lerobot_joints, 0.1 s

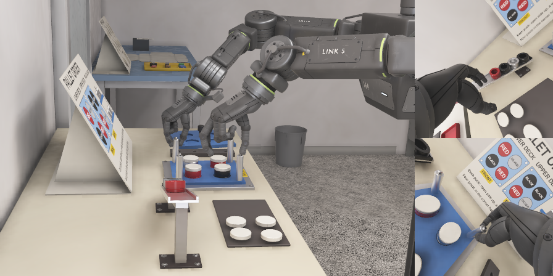R joints 94 30 -112 89 60 -46 62, 615 -87 68, 0 0 -100, 97 26 0, 5, tips 13 26 104, 13 50 105, 5 38 53, -8 35 47, -18 35 43. L joints 112 68 -115 111 68 -57 51, 542 307 166, 0 0 -100, -100 0 0, 49, tips 12 -8 105, 20 -70 105, 5 -70 105, -8 -34 55, -18 -33 50. Torso joints 724. Camera 706 1355 476, -12 -96 -26, -99 11 3
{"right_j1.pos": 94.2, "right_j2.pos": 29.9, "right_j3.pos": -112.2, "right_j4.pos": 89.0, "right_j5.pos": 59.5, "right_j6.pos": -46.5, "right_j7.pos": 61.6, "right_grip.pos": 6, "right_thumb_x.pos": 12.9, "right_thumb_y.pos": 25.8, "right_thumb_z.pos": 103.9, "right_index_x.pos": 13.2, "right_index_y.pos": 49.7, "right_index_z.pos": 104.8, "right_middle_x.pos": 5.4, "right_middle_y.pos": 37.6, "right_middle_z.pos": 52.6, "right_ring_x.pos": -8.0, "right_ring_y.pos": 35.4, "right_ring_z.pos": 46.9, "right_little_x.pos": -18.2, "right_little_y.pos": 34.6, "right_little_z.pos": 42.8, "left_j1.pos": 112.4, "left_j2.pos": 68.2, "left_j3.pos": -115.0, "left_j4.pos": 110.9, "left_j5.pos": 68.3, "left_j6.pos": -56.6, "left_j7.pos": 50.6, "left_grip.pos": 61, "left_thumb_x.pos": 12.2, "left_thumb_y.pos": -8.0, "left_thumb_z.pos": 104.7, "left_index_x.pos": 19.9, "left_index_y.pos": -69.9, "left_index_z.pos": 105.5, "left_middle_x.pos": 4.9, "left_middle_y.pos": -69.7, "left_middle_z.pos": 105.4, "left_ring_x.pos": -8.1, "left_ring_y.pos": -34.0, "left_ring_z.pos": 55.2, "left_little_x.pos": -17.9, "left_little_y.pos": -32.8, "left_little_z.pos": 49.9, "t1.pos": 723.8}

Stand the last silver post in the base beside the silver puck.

{"right_j1.pos": 94.1, "right_j2.pos": 29.9, "right_j3.pos": -112.3, "right_j4.pos": 88.9, "right_j5.pos": 59.4, "right_j6.pos": -46.4, "right_j7.pos": 61.7, "right_grip.pos": 6, "right_thumb_x.pos": 12.9, "right_thumb_y.pos": 24.8, "right_thumb_z.pos": 103.8, "right_index_x.pos": 13.2, "right_index_y.pos": 50.7, "right_index_z.pos": 104.8, "right_middle_x.pos": 5.4, "right_middle_y.pos": 37.7, "right_middle_z.pos": 52.5, "right_ring_x.pos": -8.2, "right_ring_y.pos": 34.7, "right_ring_z.pos": 47.5, "right_little_x.pos": -17.9, "right_little_y.pos": 34.6, "right_little_z.pos": 42.8, "left_j1.pos": 112.4, "left_j2.pos": 68.2, "left_j3.pos": -115.0, "left_j4.pos": 110.9, "left_j5.pos": 68.3, "left_j6.pos": -56.6, "left_j7.pos": 50.6, "left_grip.pos": 61, "left_thumb_x.pos": 12.3, "left_thumb_y.pos": -7.7, "left_thumb_z.pos": 104.6, "left_index_x.pos": 19.9, "left_index_y.pos": -69.5, "left_index_z.pos": 105.5, "left_middle_x.pos": 4.9, "left_middle_y.pos": -69.5, "left_middle_z.pos": 105.4, "left_ring_x.pos": -8.2, "left_ring_y.pos": -34.1, "left_ring_z.pos": 55.2, "left_little_x.pos": -17.4, "left_little_y.pos": -32.5, "left_little_z.pos": 49.4, "t1.pos": 723.9}
